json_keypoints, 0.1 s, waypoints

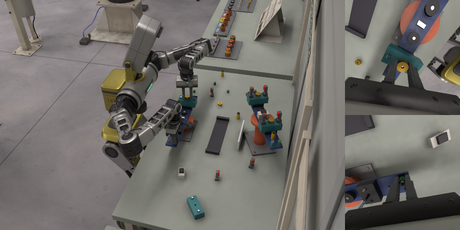R 301 -193 952, 1 0 -100, 1 -100 0, 14. L 283 96 1003, 0 0 -100, -96 -28 0, 25. Base. Camera 743 -1414 2206, -26 72 -64, 95 30 -5
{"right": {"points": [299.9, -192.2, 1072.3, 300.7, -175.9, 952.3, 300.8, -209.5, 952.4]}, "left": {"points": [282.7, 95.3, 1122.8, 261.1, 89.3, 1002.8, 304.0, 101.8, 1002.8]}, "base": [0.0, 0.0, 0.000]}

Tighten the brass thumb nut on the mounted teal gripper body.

{"right": {"points": [301.3, -191.9, 1068.3, 301.4, -181.8, 948.3, 301.3, -202.1, 948.3]}, "left": {"points": [283.0, 95.2, 1122.5, 258.7, 82.4, 1002.5, 306.9, 108.3, 1002.4]}, "base": [0.1, 0.0, 0.000]}
